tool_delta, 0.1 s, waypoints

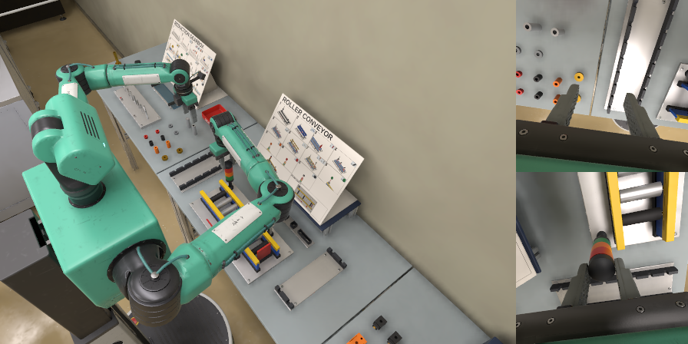R -133 1053 920, -1 100 1, -81 0 -59, 33. L -293 988 1127, 1 100 0, 59 -1 -81, 60. Base. Camera 1217, -1 77 64, 100 1 0

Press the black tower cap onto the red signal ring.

R501499497500501500468 L501501500500499501500 B500500500
